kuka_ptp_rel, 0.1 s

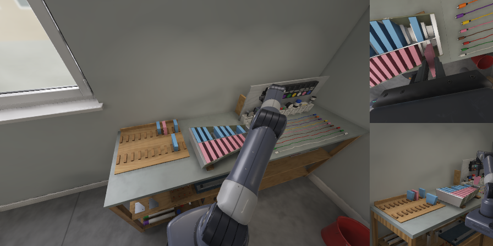R joints 50 64 23 1 93 -50, 486 -495 234, 1 1 -100, 1 -100 -1, 18. Torso joints 576. Base. Camera 23 129 760, 73 -20 -65, -26 -97 0

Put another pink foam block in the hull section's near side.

PTP_REL {A1 0.14, A2 0.47, A3 -0.37, A4 0.00, A5 -0.10, A6 -0.14}
GRIP(16.3)
